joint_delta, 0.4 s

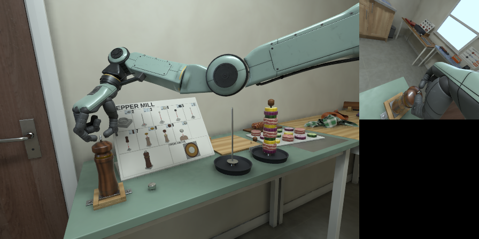R joints -1 67 41 36 -97 -67, 813 136 186, 0 0 -100, 23 97 0, 9, tips 22 36 129, 24 76 130, 8 52 89, -14 48 80. Torso joints 589. Base. Camera 404 488 325, 40 -90 -19, -92 -39 -6

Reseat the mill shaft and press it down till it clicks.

R500500500500500500493t500505500i501493500m500500500r500500500
